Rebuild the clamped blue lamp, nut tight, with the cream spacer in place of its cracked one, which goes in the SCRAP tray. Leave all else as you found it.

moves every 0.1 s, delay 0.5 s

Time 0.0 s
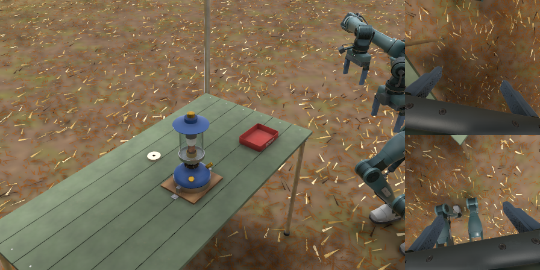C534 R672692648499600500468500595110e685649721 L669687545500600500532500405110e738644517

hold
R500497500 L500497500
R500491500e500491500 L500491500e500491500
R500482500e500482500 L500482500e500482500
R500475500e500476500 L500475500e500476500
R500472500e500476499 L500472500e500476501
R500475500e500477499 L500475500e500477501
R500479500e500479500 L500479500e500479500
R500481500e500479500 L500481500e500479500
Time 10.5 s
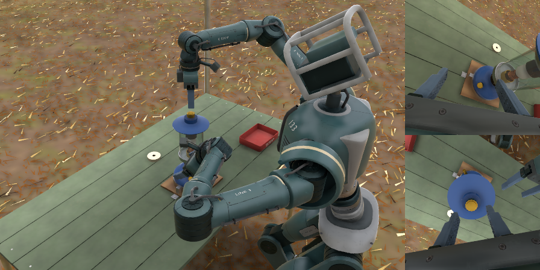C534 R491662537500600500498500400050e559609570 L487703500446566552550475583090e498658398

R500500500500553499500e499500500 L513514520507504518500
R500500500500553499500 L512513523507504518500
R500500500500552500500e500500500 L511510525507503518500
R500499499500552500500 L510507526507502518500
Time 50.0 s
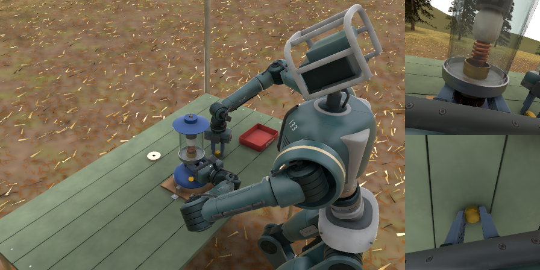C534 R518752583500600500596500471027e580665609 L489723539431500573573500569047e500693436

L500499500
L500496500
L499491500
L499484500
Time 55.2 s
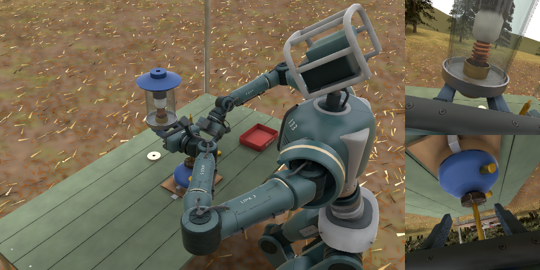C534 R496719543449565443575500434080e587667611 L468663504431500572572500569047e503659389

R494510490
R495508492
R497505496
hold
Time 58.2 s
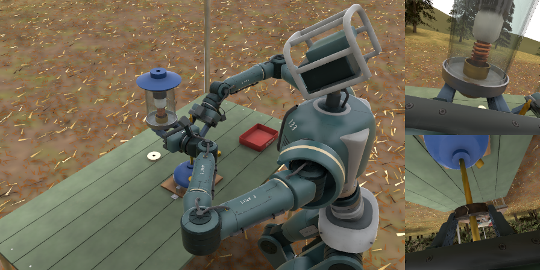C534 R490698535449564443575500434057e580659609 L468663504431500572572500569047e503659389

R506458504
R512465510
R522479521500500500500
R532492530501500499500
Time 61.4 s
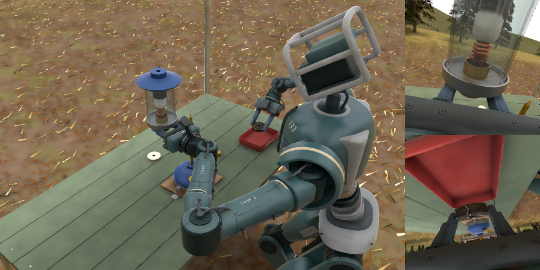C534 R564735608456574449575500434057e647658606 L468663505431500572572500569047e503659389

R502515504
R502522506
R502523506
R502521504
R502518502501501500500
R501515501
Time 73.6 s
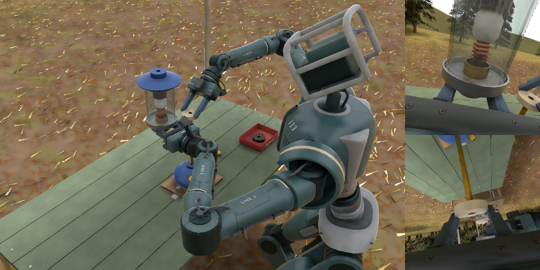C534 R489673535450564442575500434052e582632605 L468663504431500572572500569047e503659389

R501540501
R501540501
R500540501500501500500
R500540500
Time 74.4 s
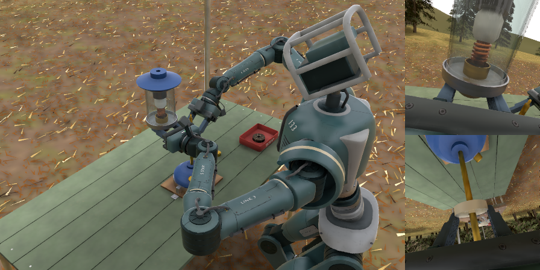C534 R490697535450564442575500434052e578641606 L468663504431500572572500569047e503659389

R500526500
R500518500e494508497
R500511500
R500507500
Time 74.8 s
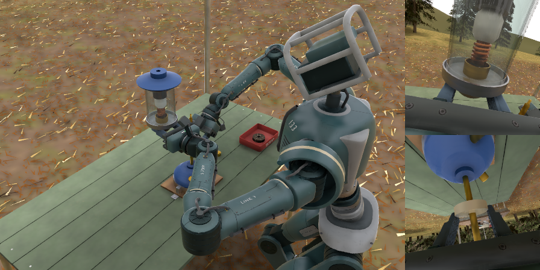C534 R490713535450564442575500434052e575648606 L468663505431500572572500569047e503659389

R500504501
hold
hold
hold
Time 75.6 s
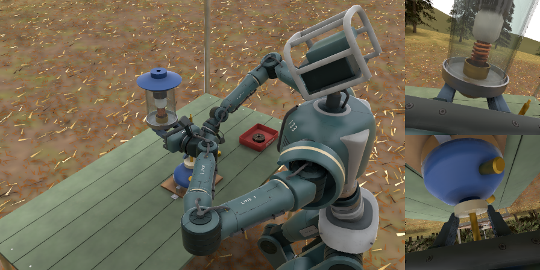C534 R490727535450564442575500434052e572656605 L468663504431500572572500569047e503659389

hold
hold
R503497503
R506492507
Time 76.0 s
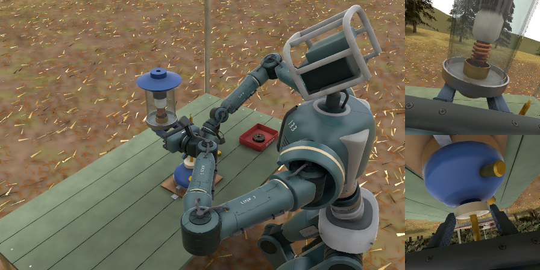C534 R490727535450564442575499434069e572657605 L468663505431500572572500569047e503659389

R511486513
R516481517501499500500
R519482522504497500500
R520488526508494499500
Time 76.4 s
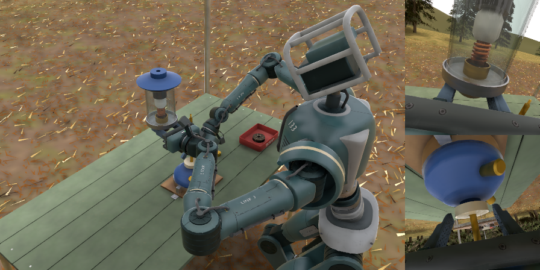C534 R490727535450564442575500434073e572656605 L468663505431500572572500569047e503659389

R520496528511492498500
R518501527513491498500
R516505526515490498500
R515507526516489498500e506491501
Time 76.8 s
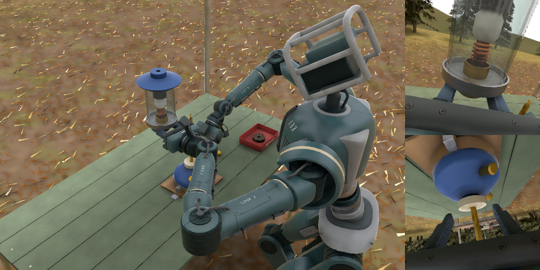C534 R495721541450565443576501435073e579654608 L468663505431500572572500569047e503659389

R515507527516489497500e504490500 L501498501
R515506527515489497500e504492500 L503498503
R515507527514488497500e504494500 L505499507
R515506526514488496500 L508498511
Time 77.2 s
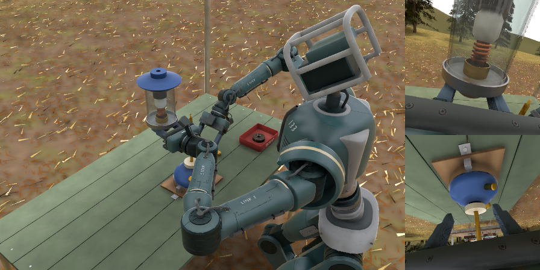C534 R503720553457575449583509444073e588651612 L468663504431500572572500569047e503659389

R515506526514488495500 L511499516
R515506526513487495500 L514499521
R515507525513487495500 L515498524
R513509522512487495500e499502500 L516498525
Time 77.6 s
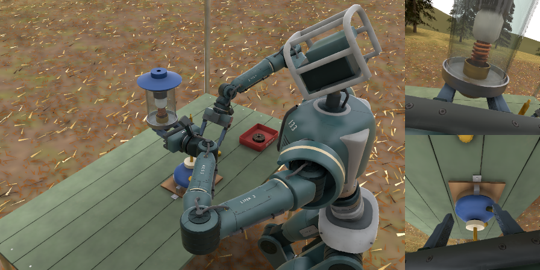C534 R509723564468586461591516461073e591648612 L468663505431500572572500569047e502659390

R510510518512487494486e493505499 L516498525
R507514514512487494500 L517499526
R504516509512487494500 L517499526
R502519505511487493500 L517499525
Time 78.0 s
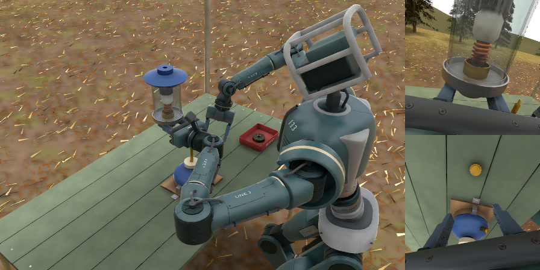C534 R515725575480594474597516482073e592646612 L473663513431500572572500569047e499659397

R500517502509489494500e479507494 L517498525
R499514500507492496500e486508496 L516499524
R500509499504496498500e490508497 L515499522
R500503498502498499500 L512499518
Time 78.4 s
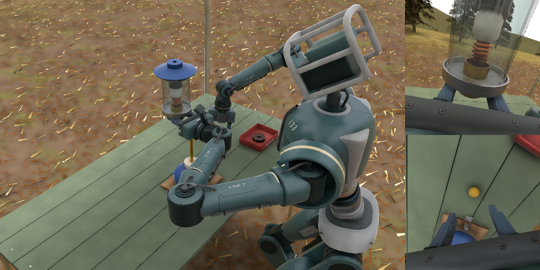C534 R518730582491599488600509503059e590647612 L479663523431500572572500569047e494660410

R500500499 L509498513
L506499509
L503498504
L502498501
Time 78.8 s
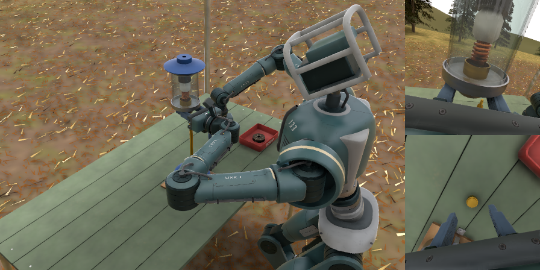C534 R518737583500600499598501518059e582649609 L486663534431500572572500569047e491661425

L501498500
hold
hold
R500500500500483500500 L500501499
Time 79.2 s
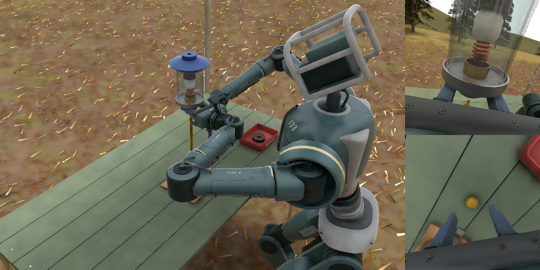C534 R518737583500600500598500519059e581650609 L489663539431500572572500569047e491661433

R500500500500466500500 L500504499
R500500500500458501500 L500507499
R500499500500457501500e500500500 L500509500
R500499500500457500500 L500509500
R500499500500457500500 L501509500
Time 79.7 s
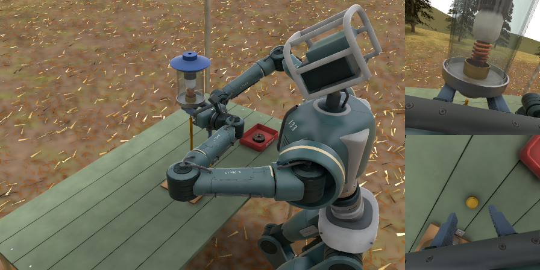C534 R518737583500600500598500519059e581650609 L489663539431500572572500569047e491661433

R500500500500457500500 L501509500
R501500500500460501500e501497500 L500507500
R501500500500474501500 L500504500
L500502499
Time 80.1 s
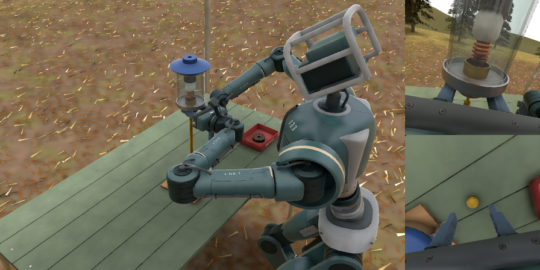C534 R518737583500600500575500566059e581650609 L489667539431500572572500569047e491663433

hold
R500500500500500499500 L500499500
hold
hold
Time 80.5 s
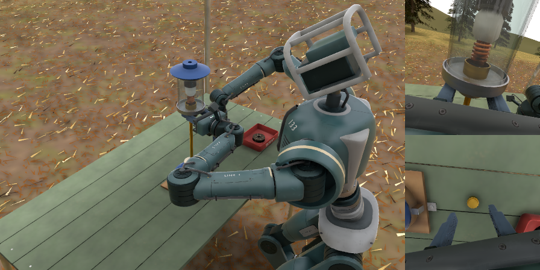C534 R518737583500600500524500597059e581650609 L489671539431500572572500569047e491666433

R501506500500500500491 L501501500
R501514500 L501504500
R500522501 L500509500
R500525501 L500512500
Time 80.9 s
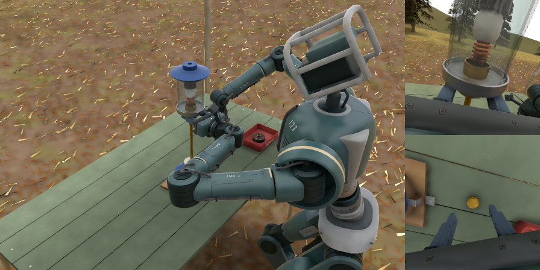C534 R518737583500600500515500599059e581650609 L489672539431500572572500569047e491667433

R500523501 L501517500
R500518500 L501521500
R500513500 L500525500
R500510500 L500527499e503513500
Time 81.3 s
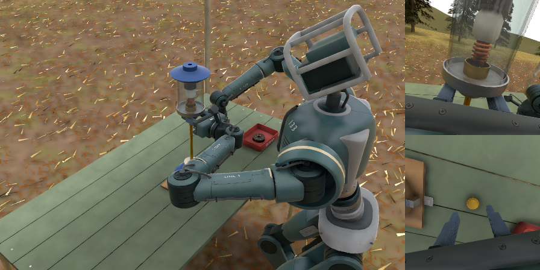C534 R518740583501600500515500599050e580651609 L489673539431500572572500569047e492668433

R500506500 L500527499e503511501
R500503500500500501460 L500527500
R500500500500500501460 L501527500
R501499499500500500460 L501527500
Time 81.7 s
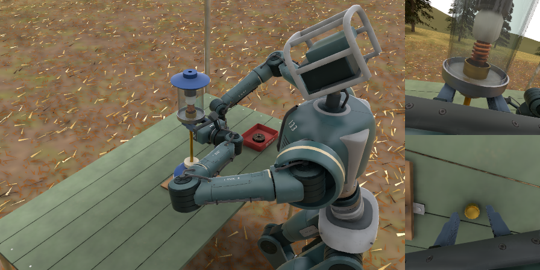C534 R518749583501600500515500599050e578656608 L489680539431500572572500569047e492672433

R500499499500500500462 L501527500
L500527500
L500526500
L500526500
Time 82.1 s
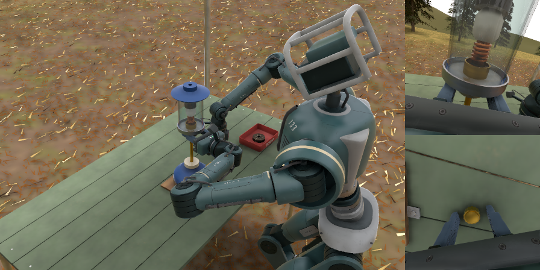C534 R518752583500600500515500599047e577657608 L489692539431500572572500569047e494678433

L500526500
L500524500e505510504
L500519500
L501514500
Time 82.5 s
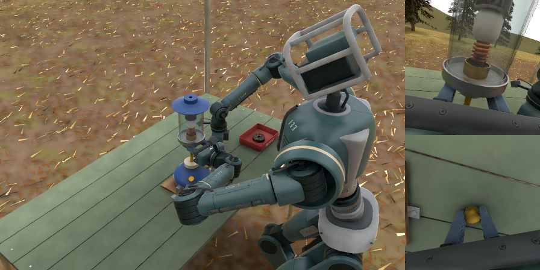C534 R518752583500600500515500599027e577657608 L489704539431500572572500569047e496685433

L501510500
L500509500
L500507500
L500505499
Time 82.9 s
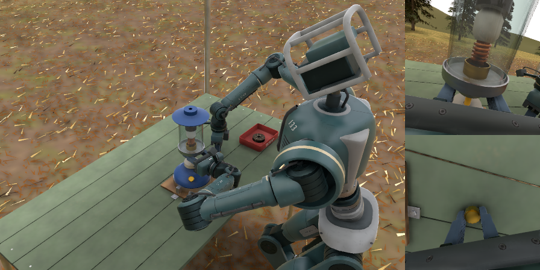C534 R518752583500600500515500599027e577657608 L489715539431500572572500569047e498690434

hold
hold
L500501500500499500524
hold
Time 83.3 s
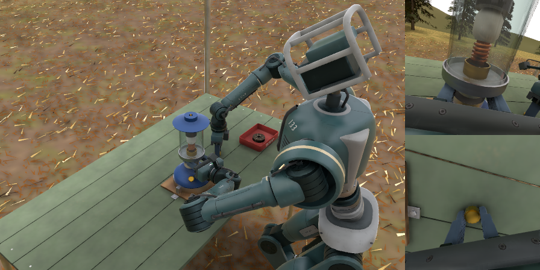C534 R518752583500600500515500599027e577657608 L490721539431500573573500569047e500693435

L500501500
hold
hold
hold
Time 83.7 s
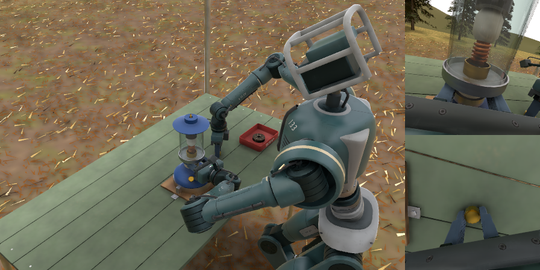C534 R518752583500600500515500599027e577657608 L490723539431500573573500569047e500694435

R500498500 L501500499
R500491500 L505500494
R500483500 L510501489
R501473500 L515501484
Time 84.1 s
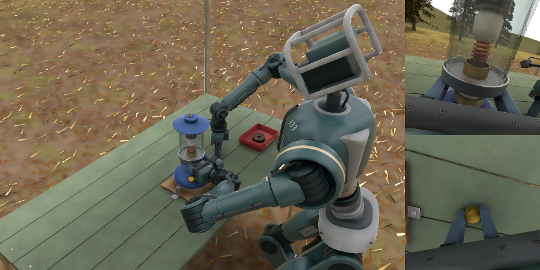C534 R518752583500600500515500599027e577657608 L489723539431500572572500569071e500694435

R501465500 L518501481
R501455500500499500500 L518500479e500501487
R500448500 L517499477
R500444500500498499500e512475501 L517497473
R501443500500498499500 L519497467
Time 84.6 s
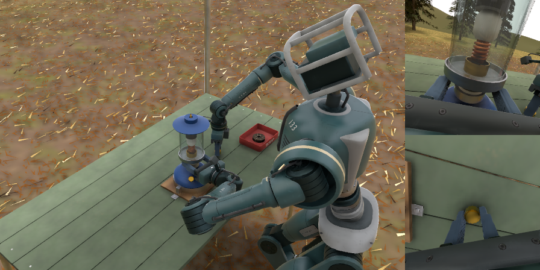C534 R518749583500600500515500599027e578656608 L492723537431500572572500569071e500694434

R501444499 L518495464
R501444500500499500500 L517494465
R500445500500498500500 L513495471
R500444500500498500500e505479496 L510497479e500496485
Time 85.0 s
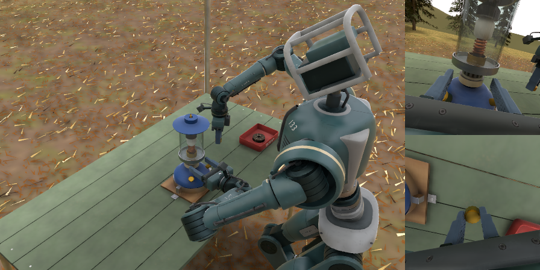C534 R518731583499600500514500599027e583649610 L499723528431500572572500569071e501695428

R500444499500498500500e503478494 L505498489e500497493
R499444499e500479493
R496446495500498499500e494479490 L500500500
R491448488500498499500e487478487
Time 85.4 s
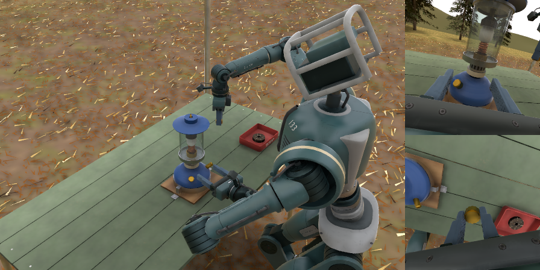C534 R519708583500600500512500599027e588640610 L506721514431500572572500569071e502696418

R483456478500498500500e478478482
R475467469500498500500e471479478
R470481462500498500500
R466492458
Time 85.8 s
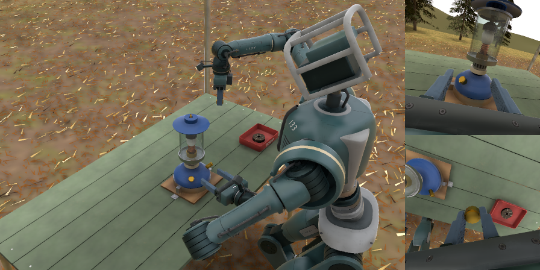C534 R518684583499600500510500600027e590632608 L509720508431500572572500569071e503695413

R465500456500499500500
R465502456500498500500
R466503456e464497465
R467504458500499501500e467498463
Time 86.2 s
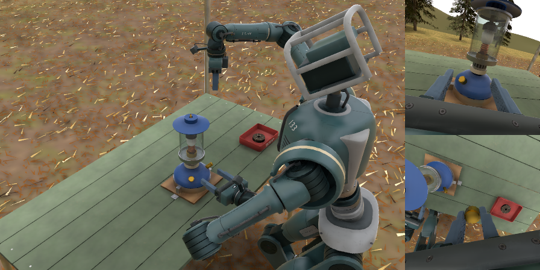C534 R512666575500600500507500600027e581622601 L509720509431500572572500569071e503695414

R472507464500499501500e473501468
R479509471 L500500500
R487511479
R493511485
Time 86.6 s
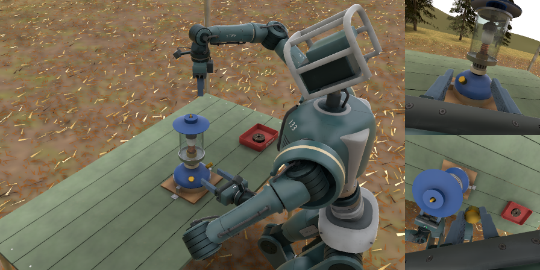C534 R498664557501600500505500600027e565620588 L509720509431500572572500569071e503695414

R497506493
R499502498500499500500
hold
hold
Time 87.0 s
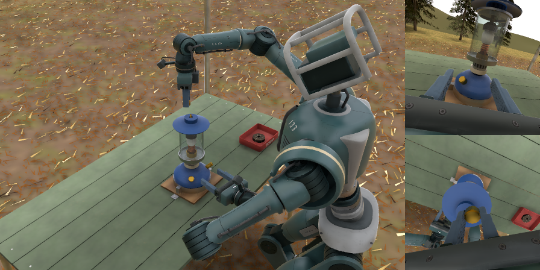C534 R486667541500600500503500600027e553620574 L509720509431500572572500569071e503695414

hold
hold
hold
hold
